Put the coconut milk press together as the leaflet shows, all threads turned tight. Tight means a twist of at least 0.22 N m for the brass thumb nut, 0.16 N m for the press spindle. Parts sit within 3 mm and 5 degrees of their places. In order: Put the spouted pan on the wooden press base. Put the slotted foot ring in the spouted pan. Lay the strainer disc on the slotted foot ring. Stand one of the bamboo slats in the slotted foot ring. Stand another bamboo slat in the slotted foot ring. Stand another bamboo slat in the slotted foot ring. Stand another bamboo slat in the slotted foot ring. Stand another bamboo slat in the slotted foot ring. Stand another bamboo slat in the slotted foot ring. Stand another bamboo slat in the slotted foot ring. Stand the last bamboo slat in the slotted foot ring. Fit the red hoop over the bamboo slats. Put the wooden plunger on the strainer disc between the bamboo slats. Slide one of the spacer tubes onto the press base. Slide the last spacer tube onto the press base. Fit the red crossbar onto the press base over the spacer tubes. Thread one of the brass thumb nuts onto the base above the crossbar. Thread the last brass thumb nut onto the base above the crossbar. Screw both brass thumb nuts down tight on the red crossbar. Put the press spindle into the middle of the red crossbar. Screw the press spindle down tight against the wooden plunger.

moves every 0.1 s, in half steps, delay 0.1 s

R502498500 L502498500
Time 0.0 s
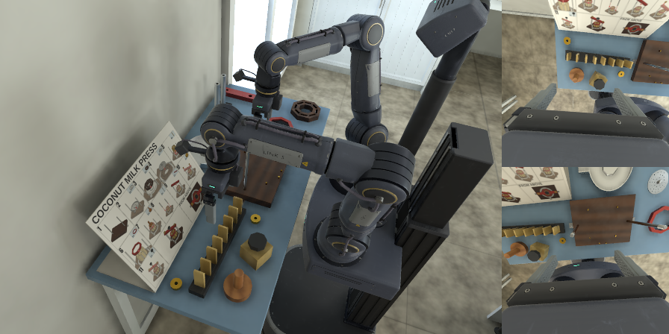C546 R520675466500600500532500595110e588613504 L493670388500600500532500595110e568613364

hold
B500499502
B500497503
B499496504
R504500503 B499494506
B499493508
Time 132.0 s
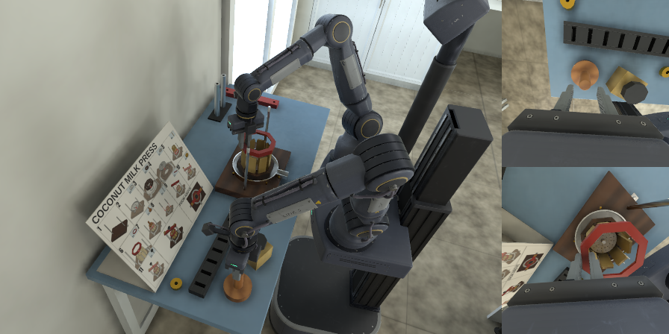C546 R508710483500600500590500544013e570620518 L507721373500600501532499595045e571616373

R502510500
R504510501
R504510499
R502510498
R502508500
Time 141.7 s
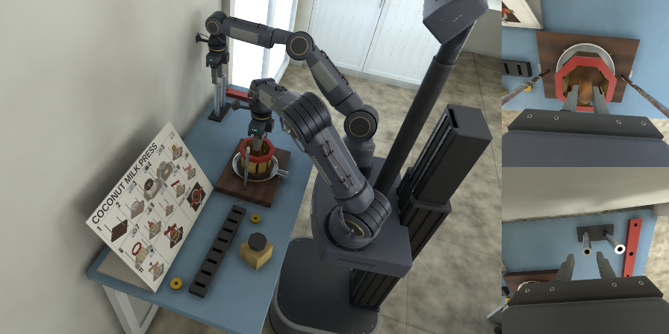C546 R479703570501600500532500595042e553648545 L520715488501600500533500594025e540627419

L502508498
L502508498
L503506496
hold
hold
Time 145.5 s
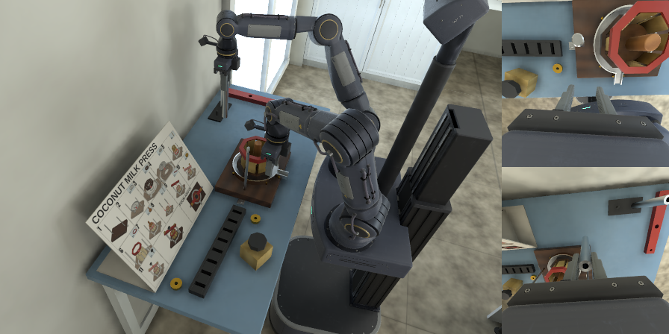C546 R490683527500600501532500595022e568626532 L530710452500600501543500590041e559616388

R533444384 L486518378498510500506
R534442382 L487518382500512500500
R534442382 L492516389500510500511
R531444386 L496512416498508500500
R531446386 L499506443
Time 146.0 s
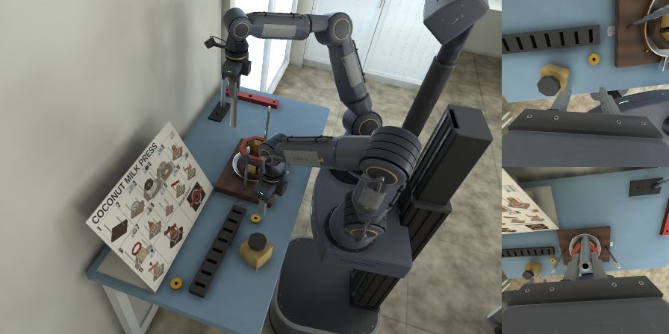C546 R499666492500600501532500595022e571620519 L526715417501600501552499585052e577614375

R531446388 L501502472
R530448393 L501500492
R525458413 L500500500500502502500
R518474442
R511500469
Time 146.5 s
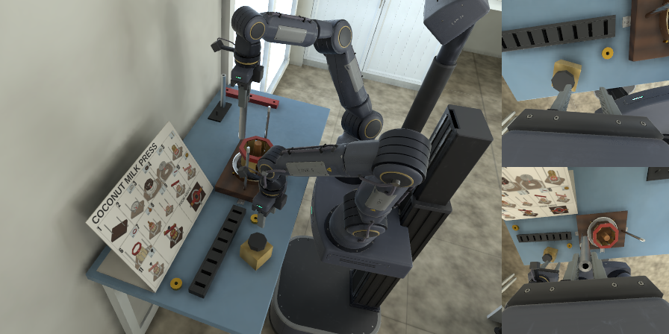C546 R505654466500600500532500595022e568620506 L526716412500600500554500584052e579614375

R506518489
R504516499
hold
hold
R502498502
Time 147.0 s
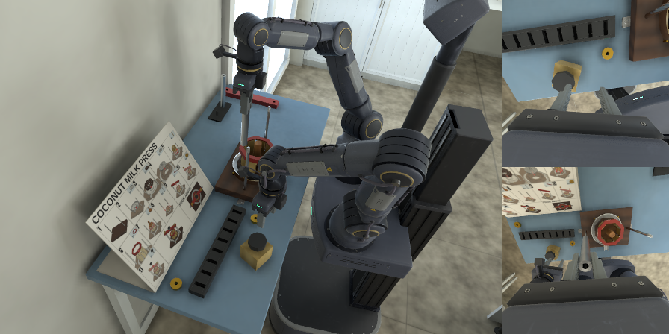C546 R507656461500600500532500595022e568619505 L525716412500600500554500584052e579614375

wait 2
R502498502 L504498503
R501498504 L503498505
hold
R503498505
hold
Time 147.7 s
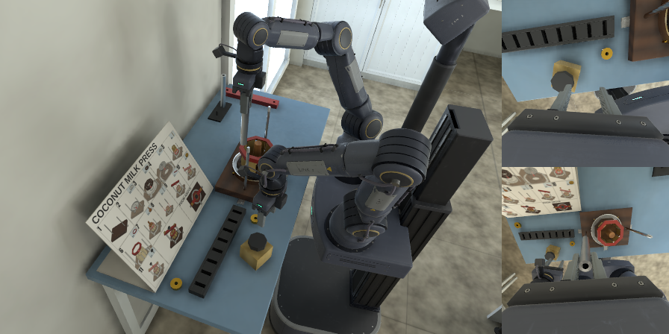C546 R506656462500600500532500595022e568619505 L526716412500600500554500584052e579614375

hold
R502500500
hold
hold
hold
R517504497
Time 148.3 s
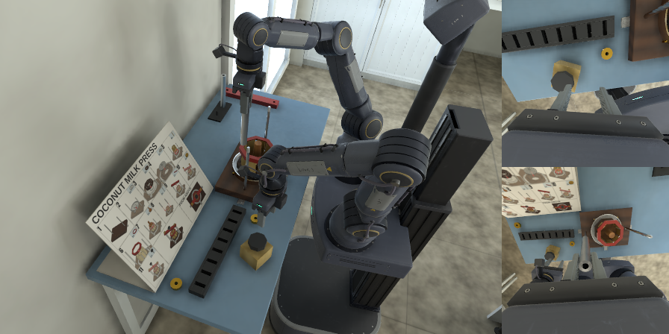C546 R506656462500600500532500595022e568619505 L526716412500600500554500584052e579614375

R527510494
R525514494
R515516496
R508520499
R504522503e496502512
